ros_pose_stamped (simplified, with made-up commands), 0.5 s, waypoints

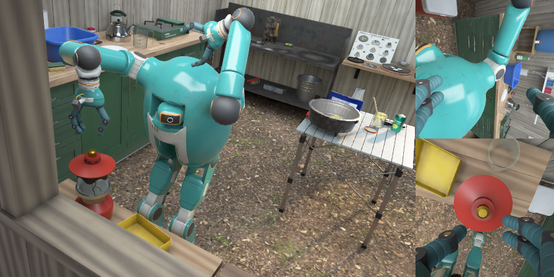R 527 -28 347, 0 0 -100, 32 -95 0, 45, tips 0 -32 145, 12 30 146, -12 30 146. L 157 87 580, -7 -81 -58, -5 -58 82, 108, tips 0 63 146, 12 -62 147, -12 -62 147. Base. Camera 1249 728 912, -79 -38 -48, -49 86 13
right_pose: {position: {x: 0.5267, y: -0.0279, z: 0.3466}, orientation: {x: 0.986, y: 0.164, z: -0.001, w: 0.001}}
right_gripper: {position: 0.0452}
right_thumb: {thumb_x: 0.0000, thumb_y: -0.0319, thumb_z: 0.1454}
right_index: {index_x: 0.0115, index_y: 0.0304, index_z: 0.1465}
right_middle: {middle_x: -0.0115, middle_y: 0.0304, middle_z: 0.1465}
left_pose: {position: {x: 0.1569, y: 0.0873, z: 0.5801}, orientation: {x: 0.888, y: -0.037, z: -0.022, w: 0.458}}
left_gripper: {position: 0.1076}
left_thumb: {thumb_x: 0.0000, thumb_y: 0.0631, thumb_z: 0.1456}
left_index: {index_x: 0.0115, index_y: -0.0616, index_z: 0.1466}
left_middle: {middle_x: -0.0115, middle_y: -0.0616, middle_z: 0.1466}
base: {forward: 0.0000, left: 0.0000, turn_left: 0.000}

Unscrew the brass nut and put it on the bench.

right_pose: {position: {x: 0.5266, y: -0.0278, z: 0.3456}, orientation: {x: 0.986, y: 0.164, z: -0.002, w: 0.001}}
right_gripper: {position: 0.0455}
right_thumb: {thumb_x: 0.0000, thumb_y: -0.0322, thumb_z: 0.1454}
right_index: {index_x: 0.0115, index_y: 0.0308, index_z: 0.1465}
right_middle: {middle_x: -0.0115, middle_y: 0.0308, middle_z: 0.1465}
left_pose: {position: {x: 0.3068, y: 0.0410, z: 0.4638}, orientation: {x: 0.890, y: -0.115, z: 0.138, w: 0.419}}
left_thumb: {thumb_x: 0.0000, thumb_y: 0.0628, thumb_z: 0.1459}
left_index: {index_x: 0.0115, index_y: -0.0619, index_z: 0.1466}
left_middle: {middle_x: -0.0115, middle_y: -0.0619, middle_z: 0.1466}
base: {forward: -0.0001, left: -0.0001, turn_left: 0.000}
